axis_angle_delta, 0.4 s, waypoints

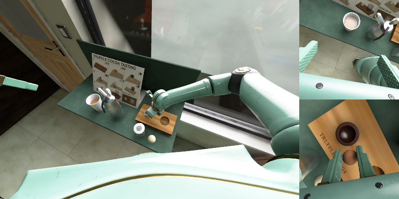R 388 -52 90, 19 19 -96, 69 -73 0, 26. L 367 395 427, 42 -16 -90, -35 -94 1, 110. Base. Head -6 55. Camera 97 -7 661, 57 -6 -82, -10 -99 0

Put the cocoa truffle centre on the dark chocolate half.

right position: 2.1 1.8 -0.7; rotation: 0.24 0.30 0.92 0.2; gripper: 2.1
left position: 0.0 0.0 0.0
base: 0.0 0.0 0.0
